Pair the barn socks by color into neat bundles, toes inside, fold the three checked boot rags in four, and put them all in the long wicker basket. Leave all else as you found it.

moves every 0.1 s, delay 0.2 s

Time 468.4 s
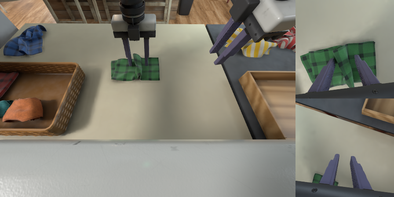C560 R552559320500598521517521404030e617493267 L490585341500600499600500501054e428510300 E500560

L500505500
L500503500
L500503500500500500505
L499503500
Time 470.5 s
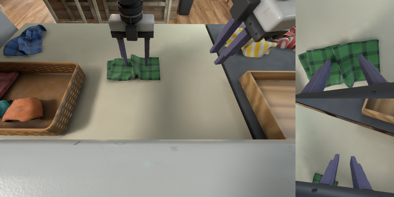C560 R552558320500598521517521404030e617493267 L488584340500600500600500500071e426508299 E500560

L503500510500500500488
L504501511
L503502510
L502503507
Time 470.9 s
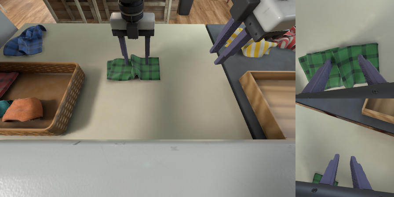C560 R552558320500598521517521404030e617493267 L489584343500600500600500500059e429509300 E500560

L501505503
L500505500
L500505500
L500503500
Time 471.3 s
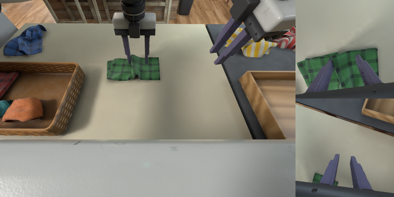C560 R552558320500598521517521404030e617493267 L490586345500600500600500500059e430511301 E500560

L500502500500500500507
L499502500
L498502500499500500513
L497502500
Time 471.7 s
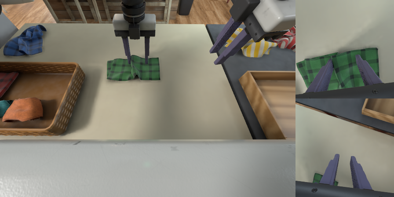C560 R552558320500598521517521404030e617493267 L490586345500600500600500500059e430511301 E500560

L496502500500500501517
L495502500
L494503500500500500506
L494502500
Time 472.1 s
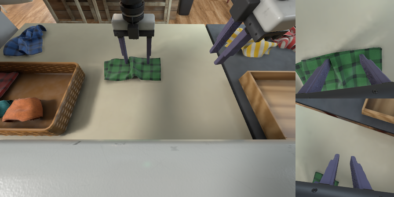C560 R552558320500598521517521404030e617493267 L489586345500600500600500500080e429511300 E500560

L494502499499500501507
L494502499
L494502500500500500506
L494502500
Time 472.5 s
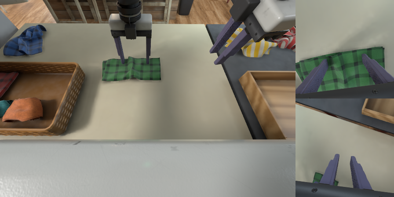C560 R552558320500598521517521404030e617493267 L486586345500600500600500500093e427511300 E500560

L494502500499500501507
L495502500499500501500
L496502500500500500506
L496502500
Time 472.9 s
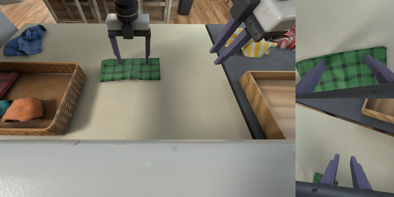C560 R552558320500598521517521404030e617493267 L484586345500600500600500500106e425511300 E500560

L497502499
hold
L498502500499500501497
L499499499
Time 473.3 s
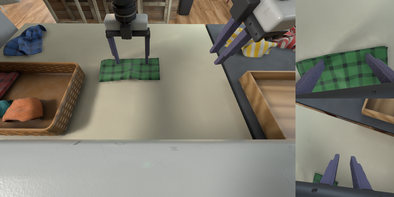C560 R552558320500598521517521404030e617493267 L484586345500600500600500500111e424511300 E500560

L500496498e501495499
L501494497500500500508e499493498
L502493498
L500496499
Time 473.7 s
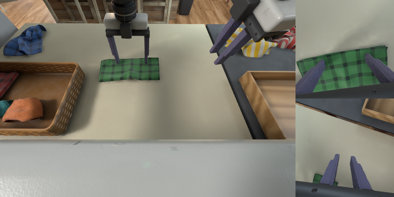C560 R552559320500598521517521404030e617493267 L484585344500600499600500500108e424510299 E500560

hold
hold
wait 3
L499500495500499500483
L498501489500498500466
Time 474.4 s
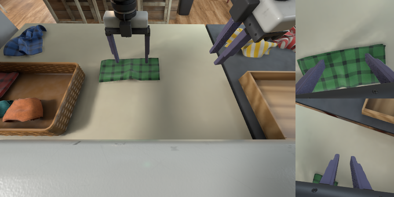C560 R552559320500598521517521404030e617493267 L484584344500600499600500500110e424509299 E500560

L497501485
L497501483500499500460
L498501484500498500460
L498501487500498500471
